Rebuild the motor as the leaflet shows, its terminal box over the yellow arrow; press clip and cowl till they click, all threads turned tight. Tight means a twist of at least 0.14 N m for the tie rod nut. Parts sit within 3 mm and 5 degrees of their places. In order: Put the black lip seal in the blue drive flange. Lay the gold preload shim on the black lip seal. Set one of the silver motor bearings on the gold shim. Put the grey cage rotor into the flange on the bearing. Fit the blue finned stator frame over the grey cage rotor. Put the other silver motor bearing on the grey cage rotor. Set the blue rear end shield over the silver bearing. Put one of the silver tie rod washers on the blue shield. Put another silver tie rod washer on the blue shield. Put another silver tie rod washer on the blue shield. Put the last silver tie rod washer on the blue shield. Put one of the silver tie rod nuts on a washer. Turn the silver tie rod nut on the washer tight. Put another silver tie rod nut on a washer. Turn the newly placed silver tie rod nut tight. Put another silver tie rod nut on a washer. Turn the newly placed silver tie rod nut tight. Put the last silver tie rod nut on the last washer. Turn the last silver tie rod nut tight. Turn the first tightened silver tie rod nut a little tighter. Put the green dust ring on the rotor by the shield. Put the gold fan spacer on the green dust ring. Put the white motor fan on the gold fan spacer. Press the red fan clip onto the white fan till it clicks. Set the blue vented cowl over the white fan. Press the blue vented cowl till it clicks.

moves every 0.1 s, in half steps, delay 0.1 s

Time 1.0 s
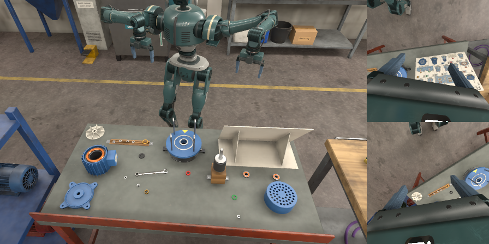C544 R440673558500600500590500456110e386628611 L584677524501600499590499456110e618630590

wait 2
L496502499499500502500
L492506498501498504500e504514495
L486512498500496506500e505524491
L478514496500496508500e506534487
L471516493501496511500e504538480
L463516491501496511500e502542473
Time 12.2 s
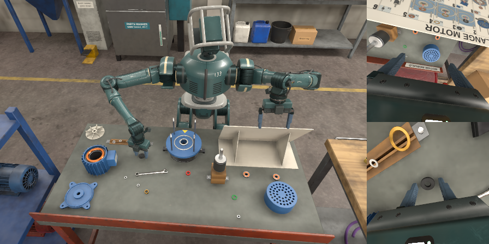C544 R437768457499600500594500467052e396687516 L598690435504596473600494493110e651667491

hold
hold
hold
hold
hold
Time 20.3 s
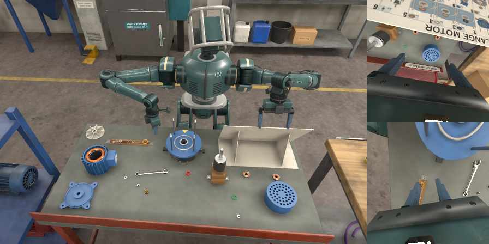C544 R454741479500600500532500405042e394681522 L598690435503596473600494493110e651667491

R425558520499558502500
R446570513499542502500
R471566508500522500500
R488552505500508500500
R498528501
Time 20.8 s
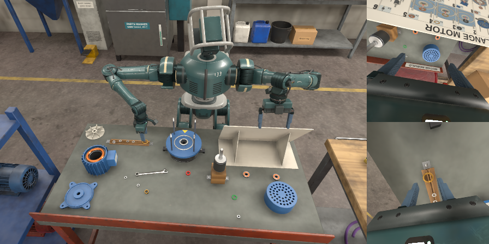C544 R439757483501600500491500400048e393684541 L598690435503596473600494493110e651667491

hold
hold
R500500500
R501504498
R501514498
R501526498
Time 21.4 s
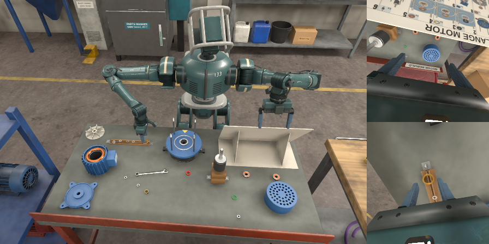C544 R439760483500600499491499400048e393685540 L598690435504596473600494493110e651667491

R500532500
R500530500
R500516500
R500504500
hold
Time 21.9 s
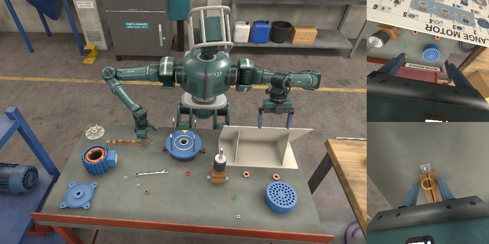C544 R439767483500600499491500400048e393685537 L598690435504596473600494493110e651667491

R500500500500500500473
hold
hold
hold
hold
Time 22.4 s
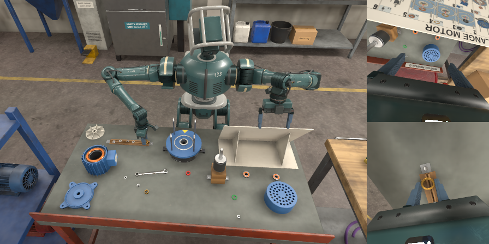C544 R439767483500600499491499400033e393685537 L598690435504596473600494493110e651667491

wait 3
R500468500
R500434500
R502410499
R507398496
R517398491
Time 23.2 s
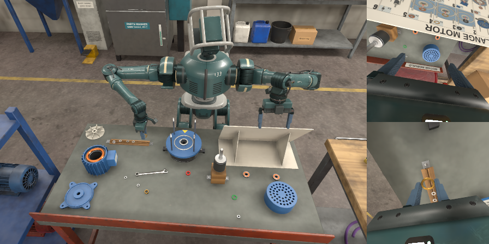C544 R439751482500600499491499400033e393684541 L598690435504596473600494493110e651667491

R532402482
R555422468e501478417 Le500502500
R575442457e510468388
R586456456e523460378
R597466462
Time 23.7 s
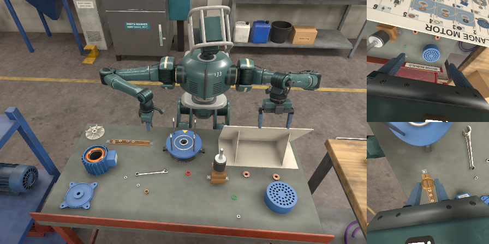C544 R451730476500600499491499400033e394679526 L598690435504596473600494493110e651667491

R599470469
R603472476
R603476482e565464398
R604484487e574466405
R593514490e569484420
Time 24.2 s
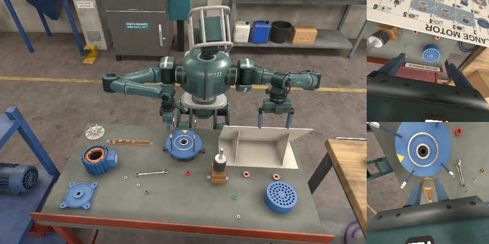C544 R479722469499600500491500400033e408669494 L598690435504596473600494493110e651667491

R578546491500498500500
R547574495
R523588499
R508582500
R500562500
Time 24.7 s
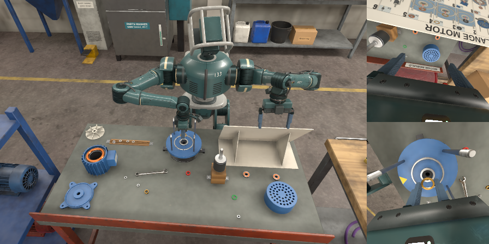C544 R496738468499600500492500400033e422672478 L598690435504596473600494493110e651667491

R498534499
hold
hold
hold
hold
R500510500
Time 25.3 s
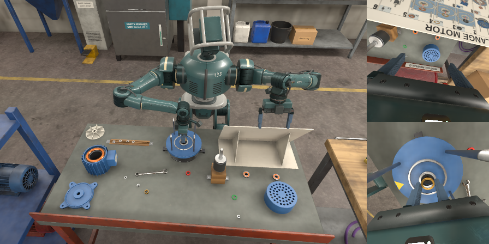C544 R496744467500600500492500400033e422677477 L598690435504596473600494493110e651667491

R499518502501500498500
R499522502
R500522500500500500510
R500514500500500500509
hold
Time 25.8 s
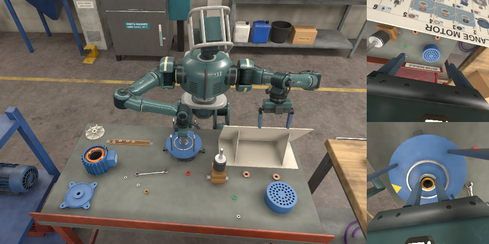C544 R496749468500600500492500400037e422679477 L598690435504596473600494493110e651667491

hold
R500500500
R500492500e500486500
R500484500e502484501
R500482500
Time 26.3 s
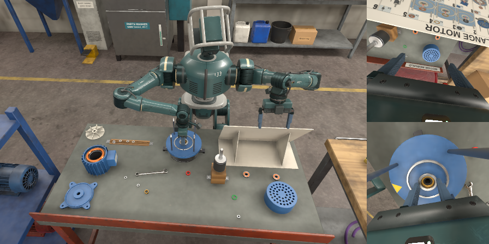C544 R496748468501600500492500400042e422679477 L598690435504596473600494493110e651667491

R500484500
R500490500
R500496500
hold
hold
R500468500
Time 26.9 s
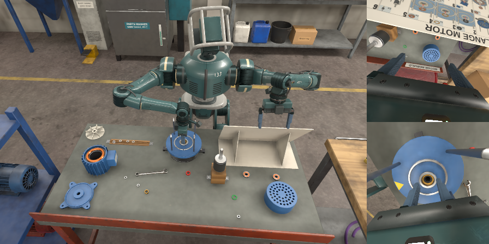C544 R496745468500600500492500400042e422677477 L598690435504596473600494493110e651667491

R500434500
R496412499
R487400494498500501500
R470400489495500503500
R453408484493500502500e471458543
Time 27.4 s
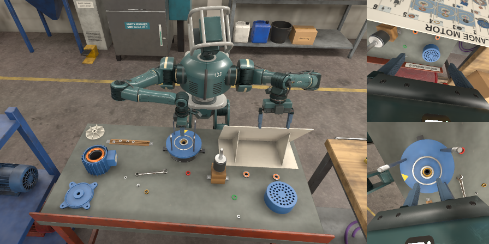C544 R495727467500600499492499400042e420668480 L598690435503596473600494493110e651667491

R436422477491500502500
R421434473491500504500
R411446470488500505500
R408454467486500506500
R404456464486500506500
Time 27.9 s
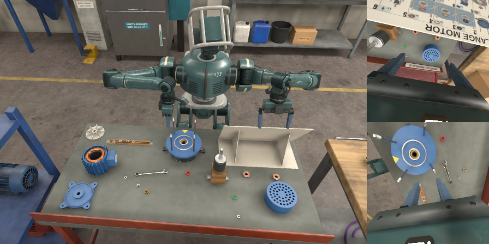C544 R476706460498599490492490401042e409663495 L598690435503596473600494493110e651667491

R404458466488500505500
R404458466486502504500e474506555
R408458467486502506500
R422464473488500505500
R443474481493500504500
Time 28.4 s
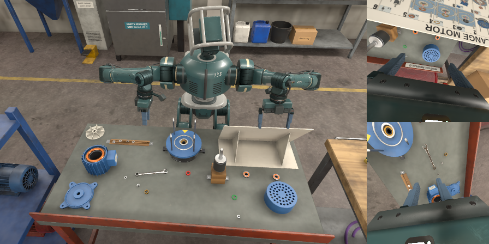C544 R450694450494597477492476403042e400665510 L598690435503596473600494493110e651667491

R470486489
hold
hold
hold
hold
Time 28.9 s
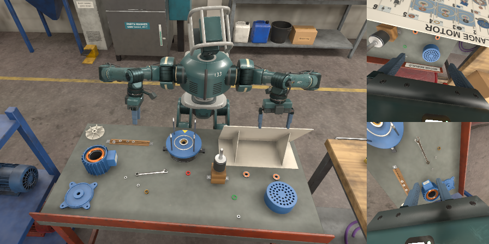C544 R442690447492596474493473404042e399666513 L598690435503596473600494493110e651667491

B499503500
B499508500
B499513500
B499518500
B498523500
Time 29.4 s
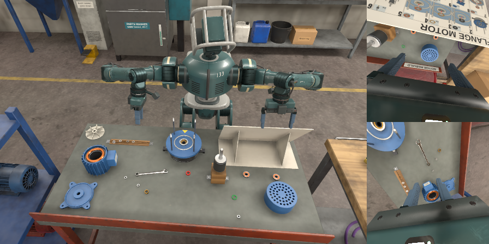C544 R447690448492596474493473404042e402666513 L602690435504596473600494493110e654667491

B498527499
B497531499
B497533500
B497534500
B497535500
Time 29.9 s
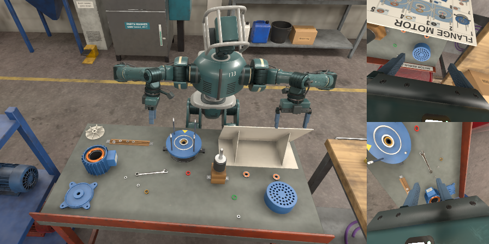C544 R463690448492596474493473404042e417666513 L618690435503596473600494493110e669667491

B497535499
B497534499
B498532500
B498529500
B498525500
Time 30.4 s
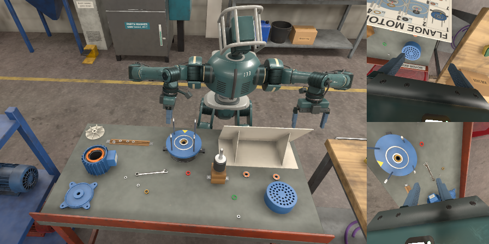C544 R482690448492596474492473404042e437666513 L637690435503596473600494493110e689667491

B498521500
B498517500
B499512500
B500507500
hold
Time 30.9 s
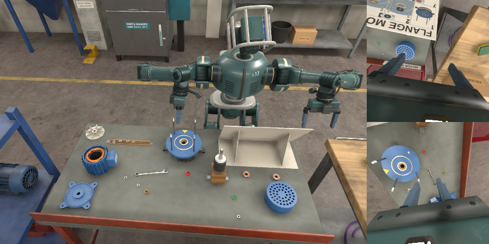C544 R492690448492596474492473404042e448666513 L647690435503596473600495493110e700667491

hold
hold
hold
hold
L480522490506500502500
L458546481510500501500
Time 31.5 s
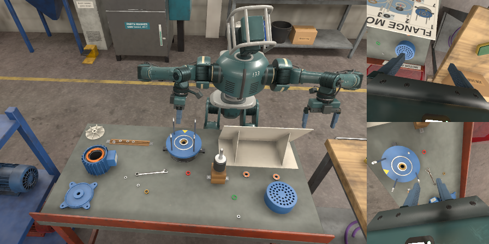C544 R492690448492596474492473404042e448666513 L647690435503596473600494493110e700667491

L443564473515500500500
L436568471516500503500
L432574470518500503500
L432574468516500503500
L436576469516500503500e447514447
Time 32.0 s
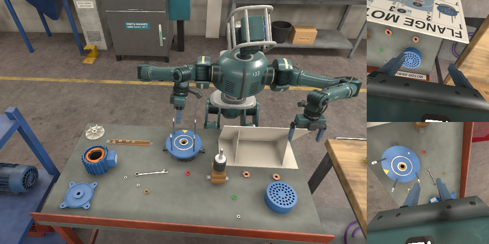C544 R492690448492596474492473404042e448666513 L631707427502599486600497492110e690669477

L439580472514500502500
L452586480510500501500
L465588484508500502500
L480580490506500502500
L491566495
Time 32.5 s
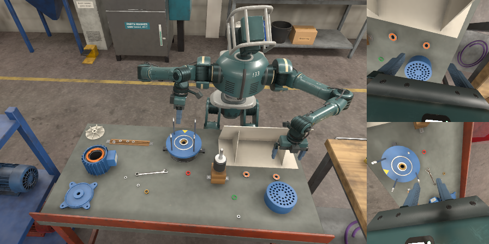C544 R492690448492596474492473404042e448666513 L617730420500600499600500492110e678676465

L496538499
L498512499
hold
hold
Le498488499
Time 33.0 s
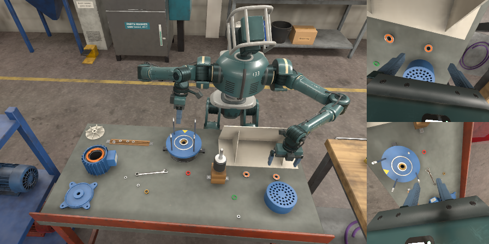C544 R492690448492596474492473404042e448666513 L616739420500600500600500492110e676681463

Le499468502
Le494454500
Le491448502
L502500501e489446503
Le483448501
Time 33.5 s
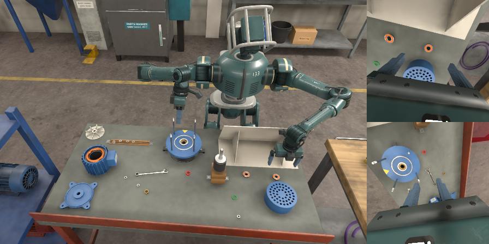C544 R492690448492596474492473404042e448666513 L615739420500600500600500492110e675672463

L502500501e480446503
Le478446504
Le474448505
Le469448506
Le467452505
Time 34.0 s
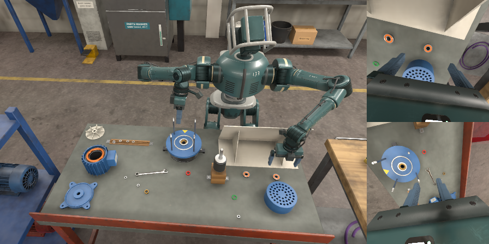C544 R492690448492596474492473404042e448666513 L615739420500600500600500491110e669657464

L502500499e469460506
L502500499e482478503
L500498500500498500500
L500500500
hold
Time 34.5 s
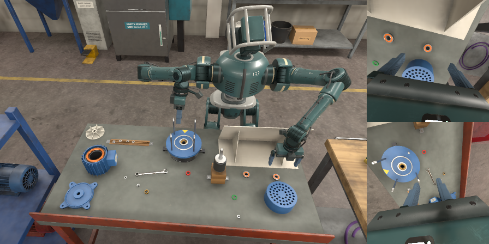C544 R492690448492596474492473404042e448666513 L616739420500600500600500492110e663648465

hold
L500522500500490500460e502516492
L499544502500480500460e505534485
L499558502500476500460e508548481
L498560499500474500460e509554482
L500554500500478500464e508550486
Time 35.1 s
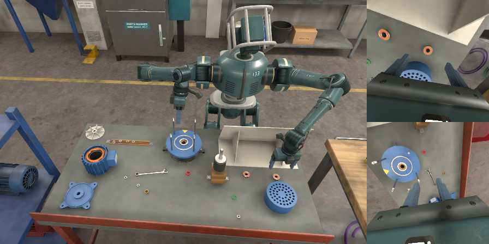C544 R492690448492596474492473404042e448666513 L615747420500600500600500504088e664655463

L500546500500486500500e507544490
L498540501500492500500e509542492
L499534502500496500500e510538495
L500520500e505522497
Le501510498
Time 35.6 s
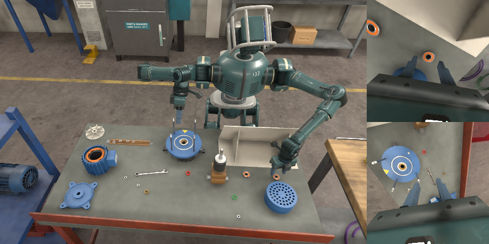C544 R492690448492596474492473404042e448666513 L615760420500600500598500517052e667668460

hold
hold
hold
Le488482499
Le478468498
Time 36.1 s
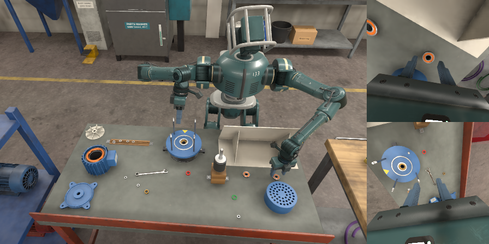C544 R492690448492596474492473404042e448666513 L615761420500600500598500517052e667669459

Le471462498
L502500501e470466497
L502500499e479474500
L502500499500498500500
hold
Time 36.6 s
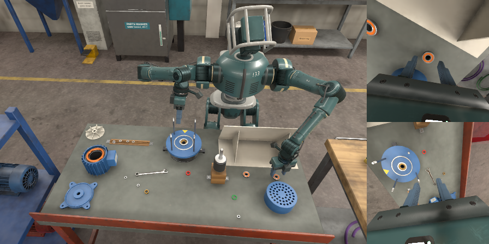C544 R492690448492596474492473404042e448666513 L615761420500600500599500517052e660660459

L500500500
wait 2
L499508502
L499520504e509524496
L499528504e514534496
L499530502e506532493
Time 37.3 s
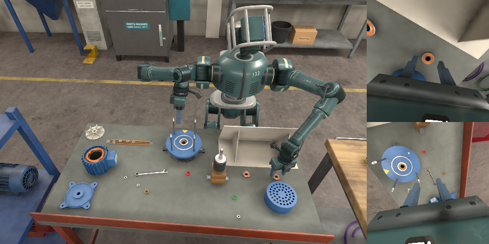C544 R492690448492596474492473404042e448666513 L615763420500600500598500518052e661662458

L500520500e503518497
L500508500e502508499
hold
L500500500498500499470
hold
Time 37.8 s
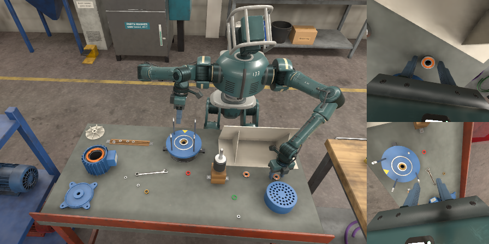C544 R492690448492596474492473404042e448666513 L615767420500600500598500518052e662667458

hold
hold
hold
hold
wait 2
L498474499e519500508
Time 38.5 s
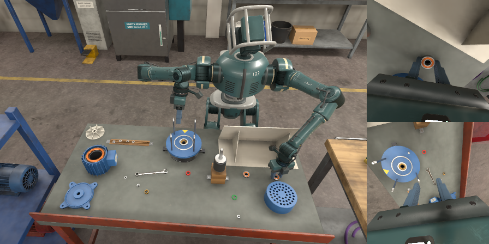C544 R492690448492596474492473404042e448666513 L615767420500600499598500518033e662667458

L496448499e531500513
L491438495500496500500e528500512
L480436490502492501500e515502506
L467428484500486500500e494488500
L454420478500482500500e471474493
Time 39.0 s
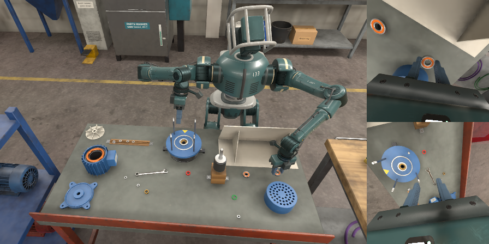C544 R492690448492596474492473404042e448666513 L613754419500600500598500521033e667667460

L447414476500478500500e459466492
L445414474500478500500e452464492
L445414474500478500500
L445416475500476500500
L443414473498476499500
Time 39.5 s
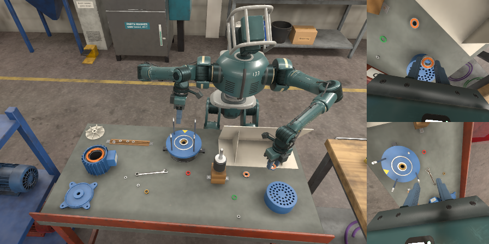C544 R492690448492596474492473404042e448666513 L599731412500600500592500540033e656658458

L445414474498478499500
L445414474500478500500e429472502
L443414473500476500500e421474506
L445414474498478499500e417482505
L447418474498478499500e412492508
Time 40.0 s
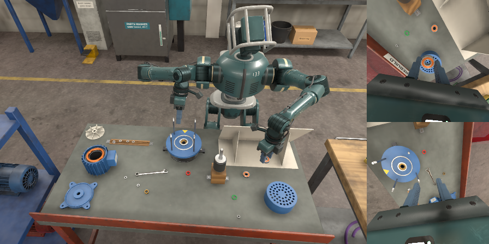C544 R492690448492596474492473404042e448666513 L584707405500600500580500560033e637651458

L456432479500482500500e414500510
L467450484500488500500
L484472491498492501500
hold
L503500497500500500500
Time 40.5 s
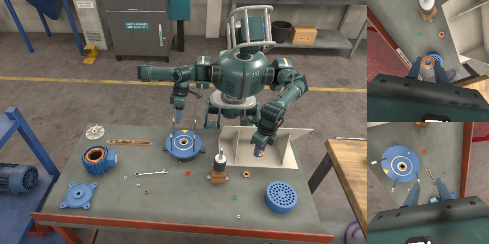C544 R492690448492596474492473404042e448666513 L574691401500600500571500570033e618651460

hold
hold
L500500500
B499499501
B499497502
